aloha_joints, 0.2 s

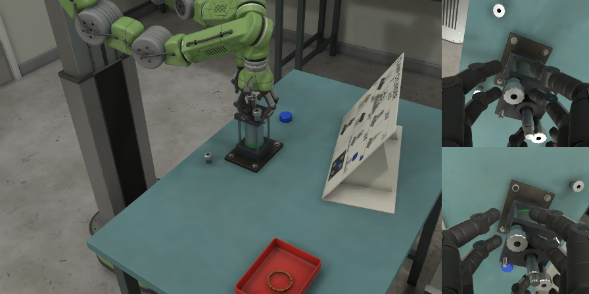R joints -16 32 26 53 122 146 -61, 611 -45 188, 0 0 -100, -95 -32 0, 32, tips 19 -24 146, 18 23 147, -18 25 147, -18 -25 147. L joints -18 0 75 33 128 137 -15, 535 52 189, 1 0 -100, 95 32 1, 31, tips 18 24 146, 18 -23 147, -18 -25 147, -18 25 147. Torso joints 835. Base. Camera 1223 -985 935, -49 62 -61, 81 59 -5
[-0.313, -0.002, 1.310, 0.572, 2.239, 2.386, -0.266, 0.24, 0.018, 0.024, 0.146, 0.018, -0.023, 0.147, -0.018, -0.025, 0.147, -0.018, 0.025, 0.147, -0.281, 0.561, 0.459, 0.932, 2.126, 2.540, -1.063, 0.25, 0.019, -0.024, 0.146, 0.018, 0.023, 0.147, -0.018, 0.025, 0.147, -0.018, -0.025, 0.147, 0.835, 0.000, 0.000, 0.000]

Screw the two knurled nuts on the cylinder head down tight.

[-0.329, -0.013, 1.246, 0.688, 2.176, 2.469, 0.177, 0.27, 0.018, 0.025, 0.146, 0.018, -0.024, 0.147, -0.018, -0.026, 0.147, -0.018, 0.025, 0.147, -0.284, 0.575, 0.504, 0.837, 2.183, 2.467, -1.491, 0.27, 0.019, -0.024, 0.146, 0.018, 0.025, 0.147, -0.018, 0.026, 0.146, -0.018, -0.026, 0.147, 0.835, 0.000, 0.000, 0.000]
